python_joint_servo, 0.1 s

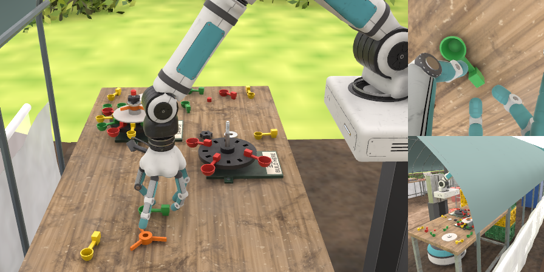R joints -15 44 101 0 36 -163, 583 140 44, 0 -1 -100, -100 4 0, 43, tips 0 -30 146, 112 -36 130, 17 24 147, -18 24 147, -111 -36 131. Torso joints 725. Base. Camera 491 1125 722, 0 -89 -46, -100 1 -1
arm.servo_j([-0.261, 0.761, 1.754, -0.006, 0.627, -2.837])
arm.gripper.move(0.043)
arm.move_thumb(0.000, -0.030, 0.146)
arm.move_index(0.112, -0.036, 0.130)
arm.move_middle(0.017, 0.024, 0.147)
arm.move_ring(-0.018, 0.024, 0.147)
arm.move_little(-0.111, -0.036, 0.131)
torso.move(0.725)
base.move(0.000, 0.000, 0.000)

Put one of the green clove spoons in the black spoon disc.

arm.servo_j([-0.260, 0.778, 1.754, -0.006, 0.611, -2.838])
arm.gripper.move(0.029)
arm.move_thumb(0.000, -0.022, 0.146)
arm.move_index(0.112, -0.037, 0.130)
arm.move_middle(0.012, 0.016, 0.147)
arm.move_ring(-0.013, 0.017, 0.147)
arm.move_little(-0.113, -0.037, 0.129)
